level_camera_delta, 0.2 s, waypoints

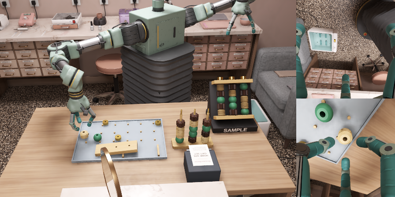R -312 774 991, 0 100 0, -100 0 -4, 45, tips 0 -31 147, 26 15 147, -27 15 146. L 475 519 1476, 0 100 0, -78 0 -62, 142, tips 0 82 147, 71 -41 147, -71 -41 147. Base. Camera 859, -1 54 84, 100 2 0

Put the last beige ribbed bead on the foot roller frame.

R501505501500500500501t500500500i500500500m500500500 L500500500500500500500 B500500500
